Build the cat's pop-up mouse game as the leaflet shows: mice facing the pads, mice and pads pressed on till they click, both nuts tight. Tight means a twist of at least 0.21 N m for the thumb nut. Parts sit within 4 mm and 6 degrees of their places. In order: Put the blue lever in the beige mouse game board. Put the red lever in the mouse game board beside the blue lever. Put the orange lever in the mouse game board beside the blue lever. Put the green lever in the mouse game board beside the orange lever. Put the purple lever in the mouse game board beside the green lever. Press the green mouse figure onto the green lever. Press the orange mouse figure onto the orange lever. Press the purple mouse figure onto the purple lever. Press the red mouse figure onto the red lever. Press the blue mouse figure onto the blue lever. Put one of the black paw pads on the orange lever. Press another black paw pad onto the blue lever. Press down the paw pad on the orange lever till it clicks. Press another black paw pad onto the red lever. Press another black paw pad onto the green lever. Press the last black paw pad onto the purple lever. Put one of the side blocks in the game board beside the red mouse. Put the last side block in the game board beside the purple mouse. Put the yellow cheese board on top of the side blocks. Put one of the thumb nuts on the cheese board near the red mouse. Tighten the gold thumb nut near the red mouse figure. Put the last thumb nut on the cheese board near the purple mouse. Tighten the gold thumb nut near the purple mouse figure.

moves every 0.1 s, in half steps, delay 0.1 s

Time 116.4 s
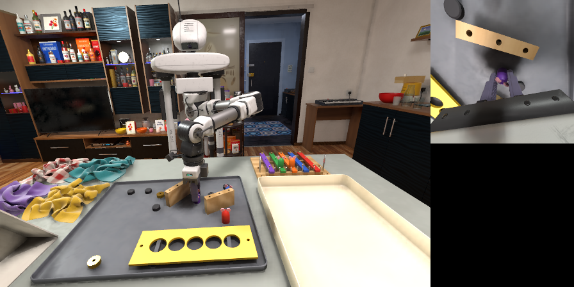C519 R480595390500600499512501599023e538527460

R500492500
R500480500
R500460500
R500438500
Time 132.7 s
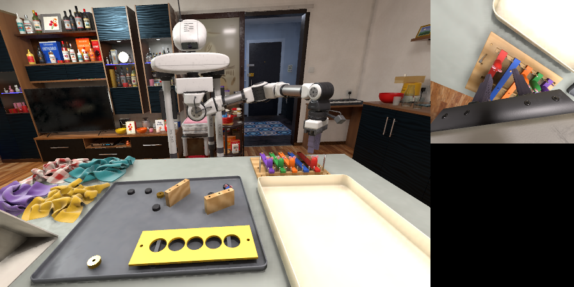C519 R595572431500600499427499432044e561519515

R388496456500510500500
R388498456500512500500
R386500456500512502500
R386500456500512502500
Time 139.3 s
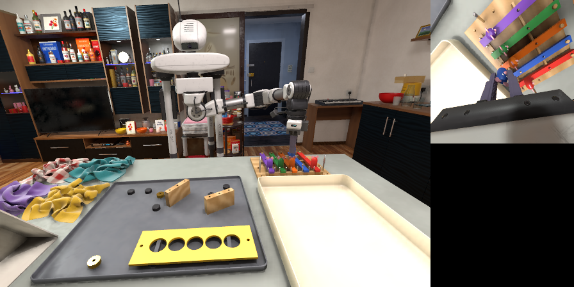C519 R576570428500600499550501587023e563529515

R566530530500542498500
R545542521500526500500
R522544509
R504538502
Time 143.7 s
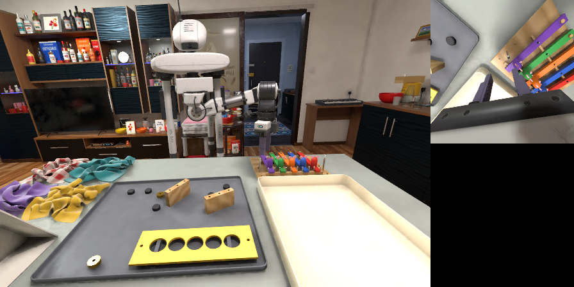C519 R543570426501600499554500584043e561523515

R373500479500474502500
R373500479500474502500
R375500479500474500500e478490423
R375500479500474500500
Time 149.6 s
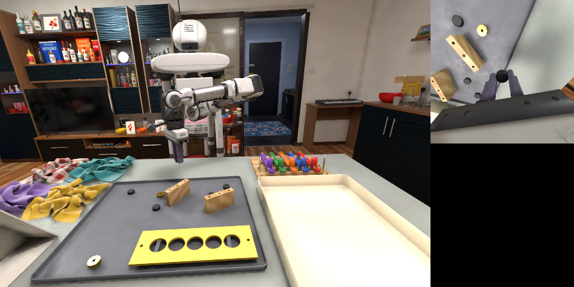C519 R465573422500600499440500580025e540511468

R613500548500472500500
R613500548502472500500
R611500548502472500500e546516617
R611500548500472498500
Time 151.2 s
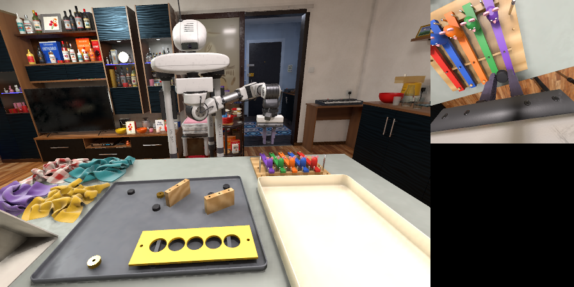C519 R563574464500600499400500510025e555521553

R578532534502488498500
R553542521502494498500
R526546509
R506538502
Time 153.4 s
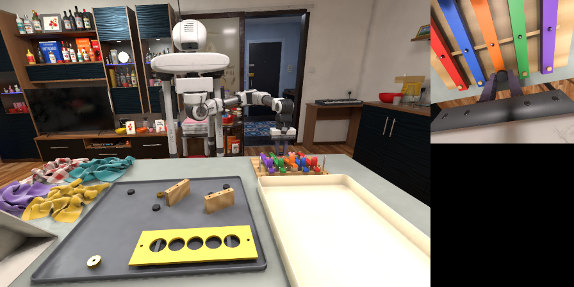C519 R578591470500600499400500502025e555531558

R500524500
hold
hold
hold
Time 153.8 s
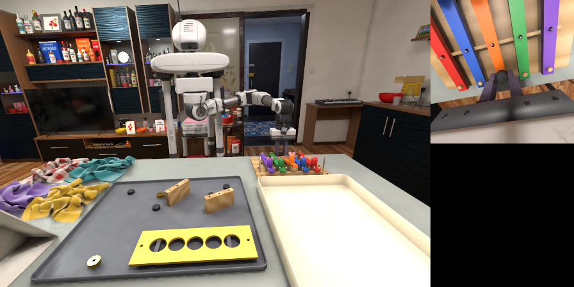C519 R578592470501600499400501502025e555531558

R500504502
R500488502
R500472502
R500460500
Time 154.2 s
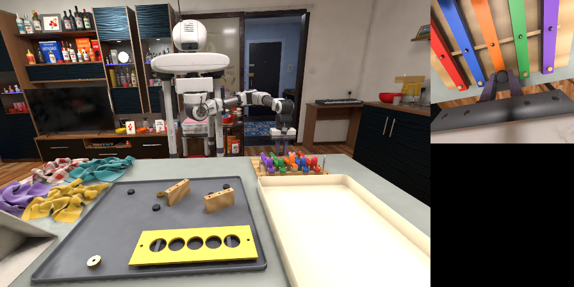C519 R578591470500600499400500502025e555530558

R500474500
hold
hold
hold
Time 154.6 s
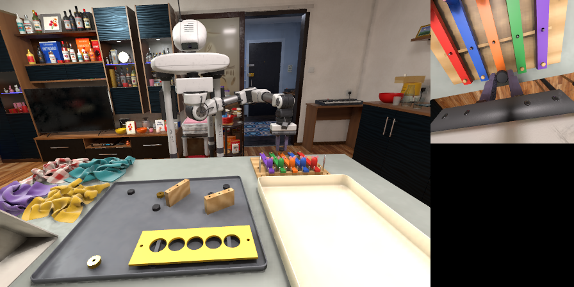C519 R578586470500600499400500502025e554528558

hold
R500506498
R500512498
R500514500
R500514500
R500516500
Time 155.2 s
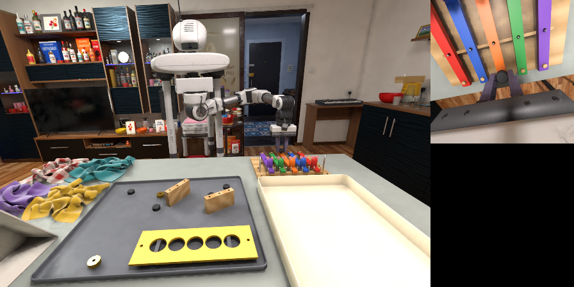C519 R578588470500600499400500502025e554529558

R500518500
R500518500
R500518498
R500518498e502516500
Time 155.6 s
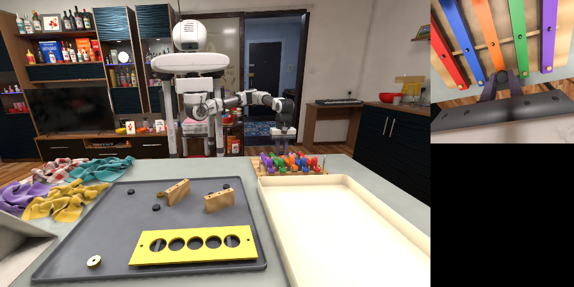C519 R578591470500600499400500502025e555530558

R500520500
hold
hold
hold
R500504498
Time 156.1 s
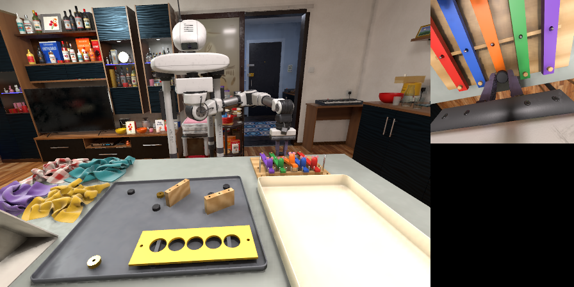C519 R578592470500600499400500502025e555532558

R500486498
R500470498
R500462500
R500476502
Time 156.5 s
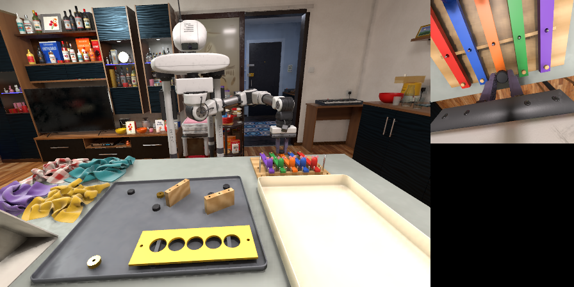C519 R578588470500600499400500502025e555530558

hold
hold
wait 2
R500506500
R502510498
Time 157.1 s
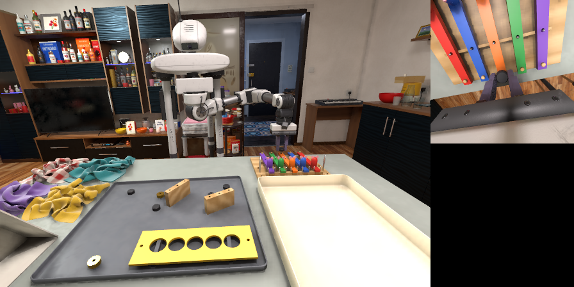C519 R578586470500600499400500502025e554528558

R502514498
R500514500
R500516500
R500518500
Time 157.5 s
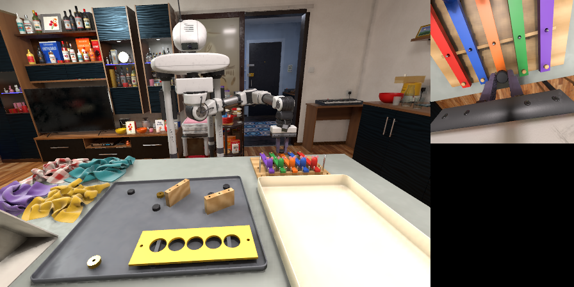C519 R579589470500600499400500502025e555530558

R500518500
R500518500
R500518500
R500518500
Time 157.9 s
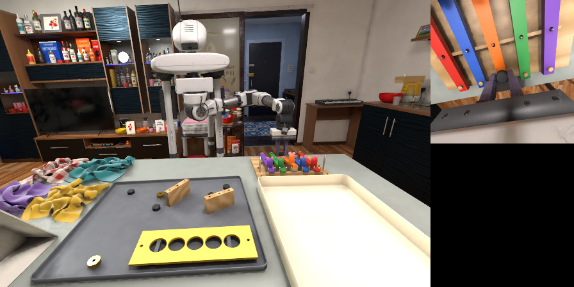C519 R579592470500600499400500502025e555531558

R500520500
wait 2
R500504500
R500486500
R500470498
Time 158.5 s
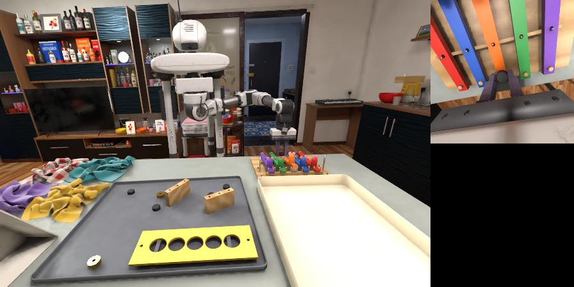C519 R579592470500600499400500502025e555531558

R500462500
R500476500
R500492500
hold
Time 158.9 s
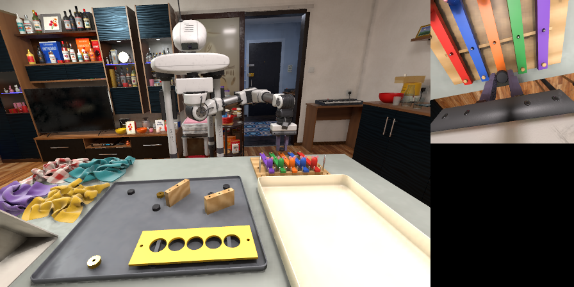C519 R579586470500600499400500502025e554528558

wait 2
R498506500
R498512500
R498514500
R500514500
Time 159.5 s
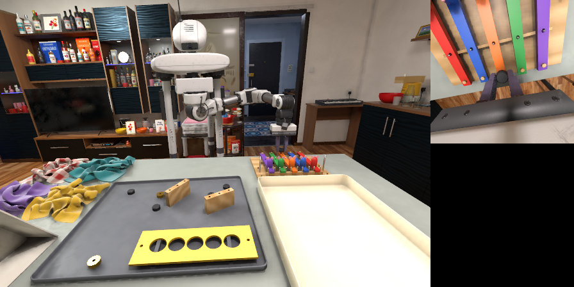C519 R578587470500600499400500502025e554529558

R500516502
R500518502
R500518500
R500518498
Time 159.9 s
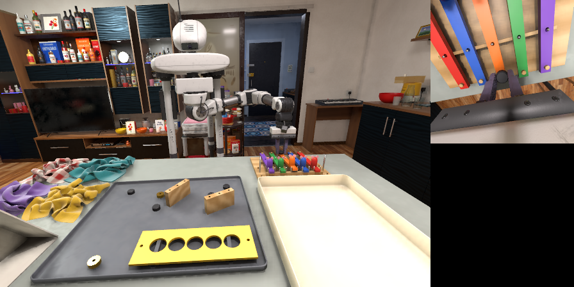C519 R578590470500600499400500502025e555530558

R500516498
R500518500
R498520500
hold
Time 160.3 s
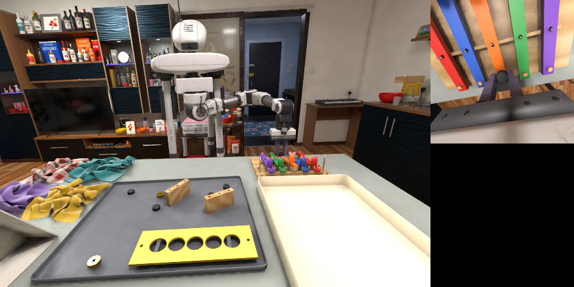C519 R578592470500600499400501502025e555531558

hold
R498510500
R498504500500500502514
R498502498500500502511
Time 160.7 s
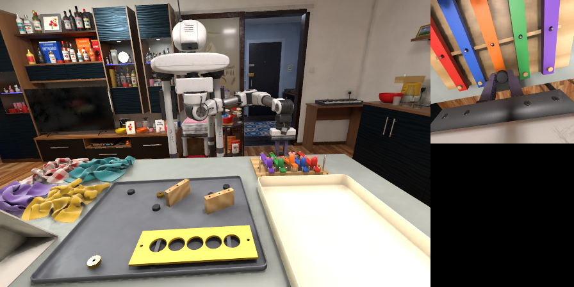C519 R578592470500600499400500502025e555531558

hold
hold
hold
hold
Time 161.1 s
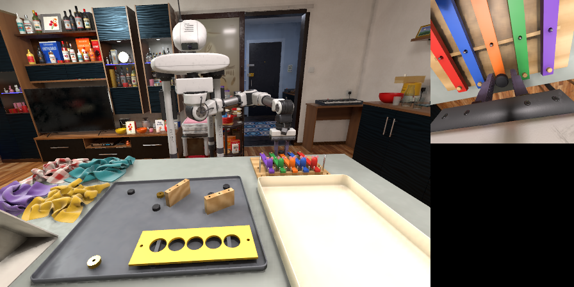C519 R578592470500600499400500502036e555531558

R500482500
R500462500
R498440498
R488428491500500500507
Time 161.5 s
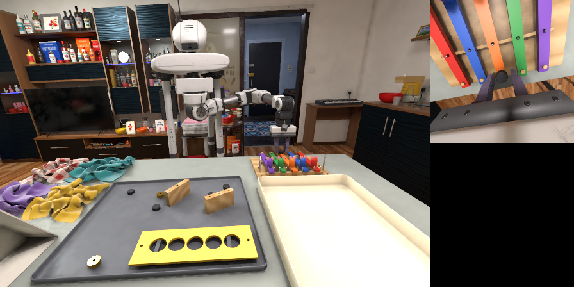C519 R578587470500600499400500502036e554529558

R462434466
R433452442
R418476429
R412492427
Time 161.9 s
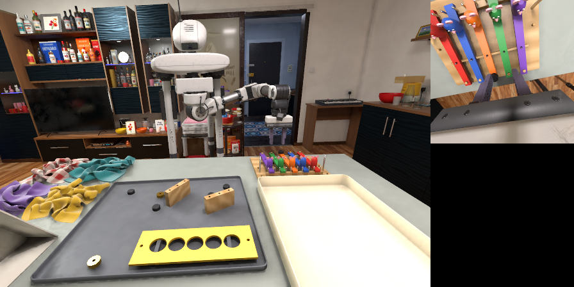C519 R568574461500600499400500502043e555521553

R412498425
R412500425500498500500
R412502425e515494417
R412500425
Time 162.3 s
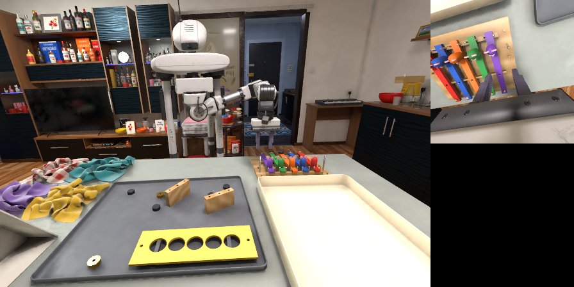C519 R549574445500600499400500501043e558518538

R412500425
R412500425
R412500427
R412500427500500500500
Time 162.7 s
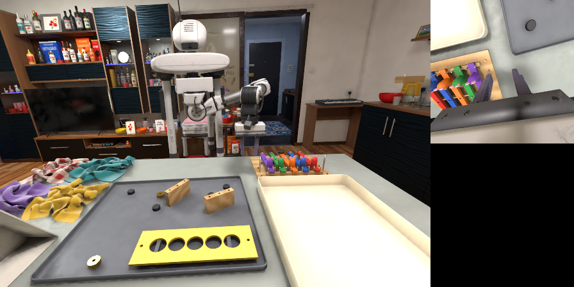C519 R530574428500600499400500501043e560515517

R412500425
R412500423
R412502425
R414506427
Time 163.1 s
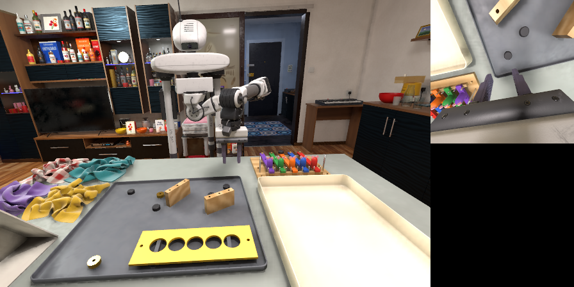C519 R510574412500600500400500501043e555513495

R423514436
R437524446
R458532466
R475536481
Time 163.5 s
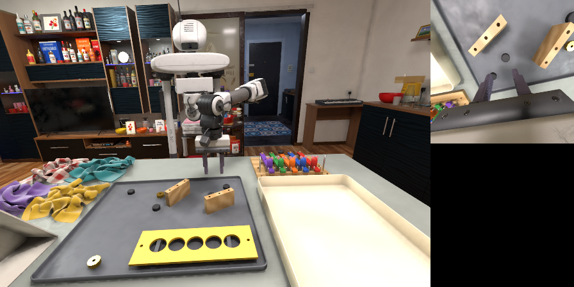C519 R495578399500600500400500501043e547514476

R490528491500498500500
R498518496
R500510500
hold
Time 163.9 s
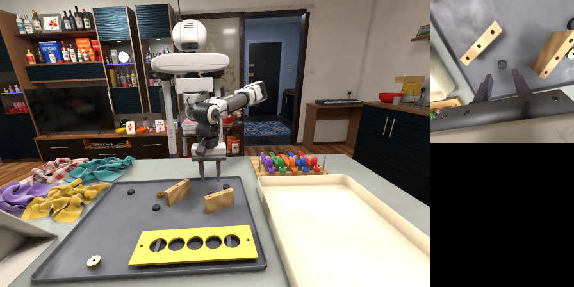C519 R493583397500600500400500500043e545517471

hold
hold
hold
R498516498
R498530498
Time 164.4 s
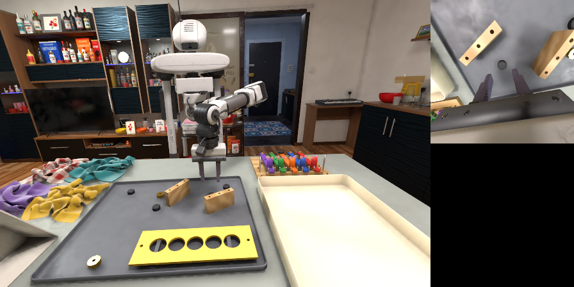C519 R493583397500600500400500500043e545517471

R498540498
R500542500498500500500
R500542500
R500542500
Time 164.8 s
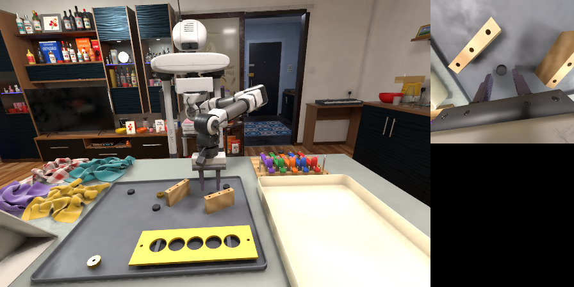C519 R493592397500600499400500500043e545521470

R498532500
R500522500
R500510502
hold
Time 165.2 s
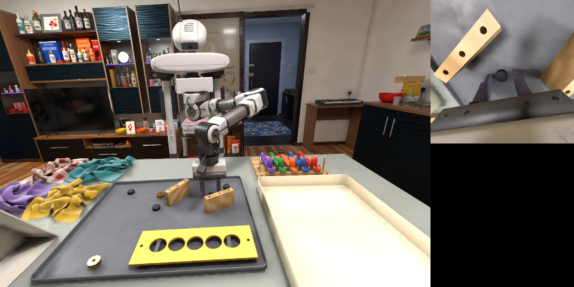C519 R493598397500600499400500500043e546524469

R500500500
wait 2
R500500500500500500460
R500500500500500500460
R500500500500500500460
hold
R500500500500500500463
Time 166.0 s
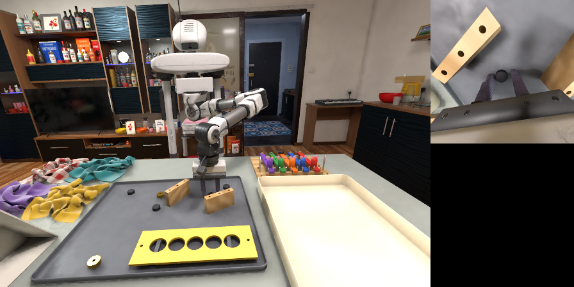C519 R493599397500600499400500500030e546525469

hold
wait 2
R500492500
R500480500
R500460500
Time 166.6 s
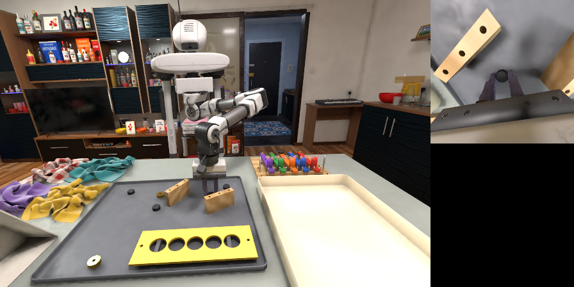C519 R493597397500600499400500500025e546524469

R500438500
R510420505
R525406517
R550418537
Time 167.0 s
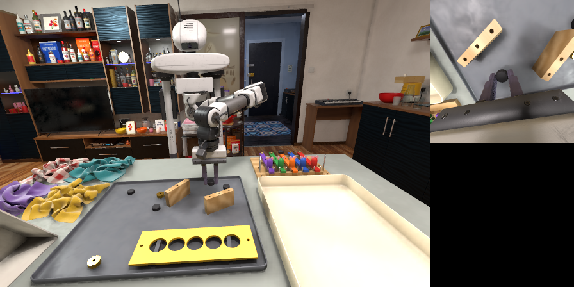C519 R494583398500600498400500500025e546518472

R577450558
R596480571
R602496574e544508605
R600500576e536514602
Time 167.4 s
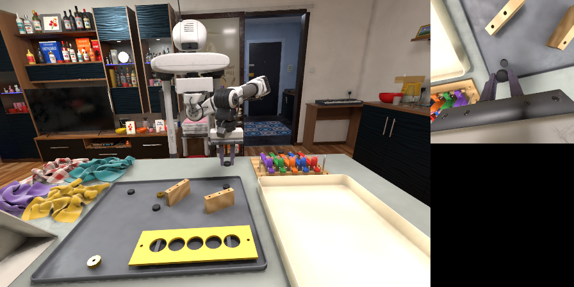C519 R511573411500600498400500500025e553512489

R600500576
R600500576
R600502576
R600502576502502500500
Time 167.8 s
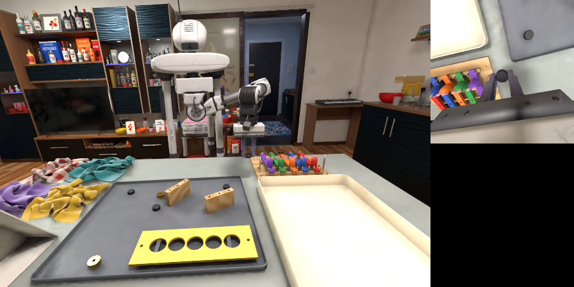C519 R533573427500600499400500500025e559515512

R600500574
R600500574
R600500576
R600500576
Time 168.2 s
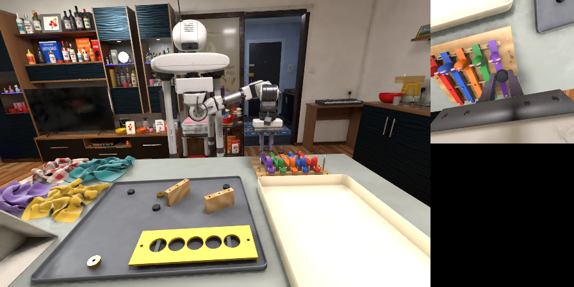C519 R554574444500600499400500501025e559518532

R600500576
R600504576
R600506574
R590516567
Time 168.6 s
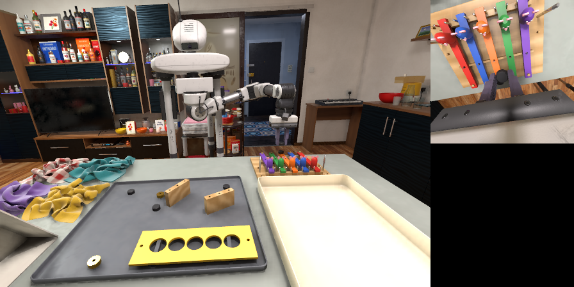C519 R576574460500600499400500501025e557521547

R571532552
R544544534
R521544515
R506536504
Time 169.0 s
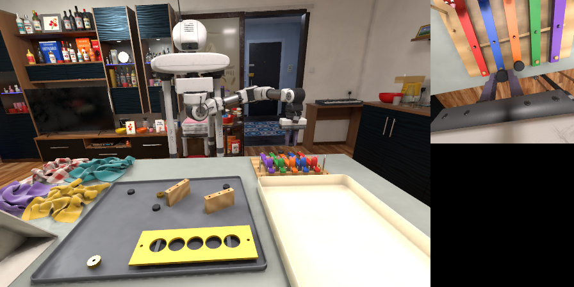C519 R589581470500600499400500501025e555525554

R500524500
R500514500
hold
hold
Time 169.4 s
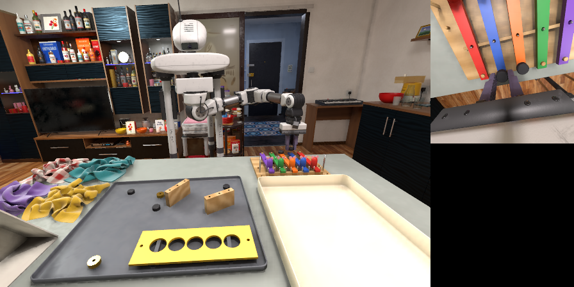C519 R590586470500600500400500501025e556528555

hold
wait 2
R500506498
R498512498
R500514500
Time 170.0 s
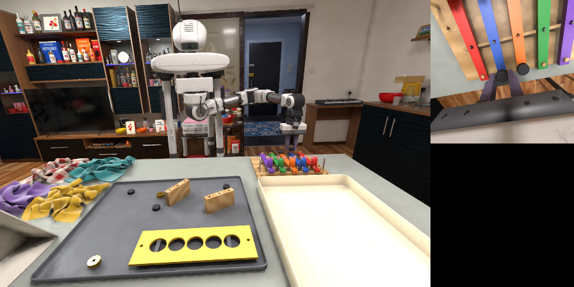C519 R590586470500600500400500501025e556528554

R500514500
R500516500
R500516500
R500518500
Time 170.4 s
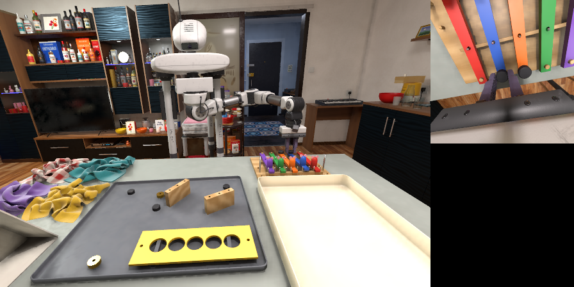C519 R590590470500600500400500501025e556530555

R500518500
R500518500
R500522500
hold
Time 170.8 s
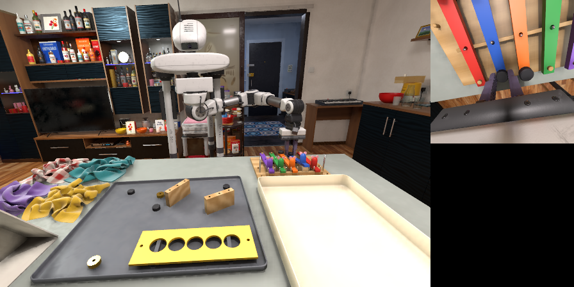C519 R590592471500600500400500501025e556531555

R500514496
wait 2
R500508496
R500504496500500500514
R500502496500500500510
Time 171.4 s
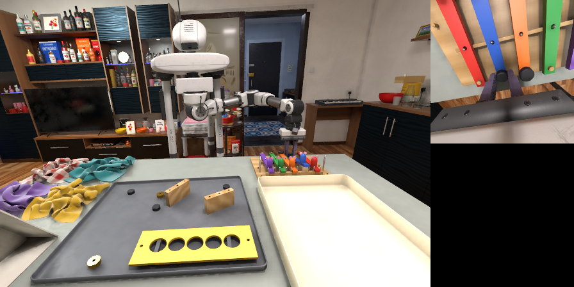C519 R590593471500600500400500501025e556531555

hold
hold
hold
hold
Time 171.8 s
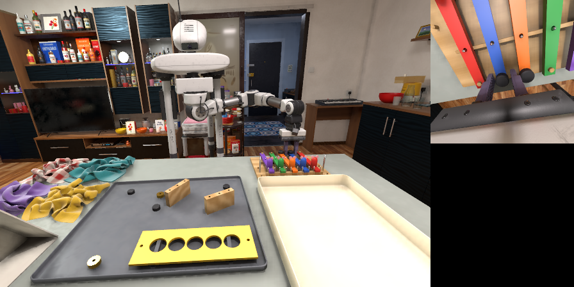C519 R590593470500600500400500501035e556531554

hold
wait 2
R500484500
R500468500
R500460500
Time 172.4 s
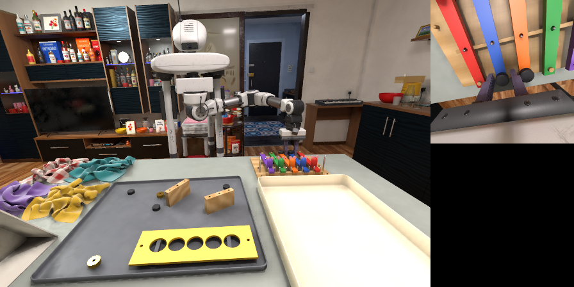C519 R590592470500600500400500501035e556531554

R498464500
R488474501
R474488501500500500465
R460496500
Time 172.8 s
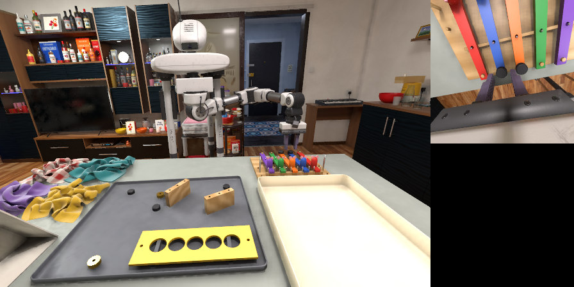C519 R589584470500600500400500501035e556527555

R452500499
R460502502
R474502501e497506510
R488500499
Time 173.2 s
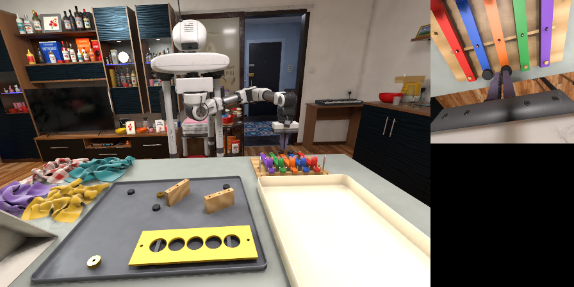C519 R580584470500600500400500501000e554526557

R496500500
hold
hold
hold
R498510502
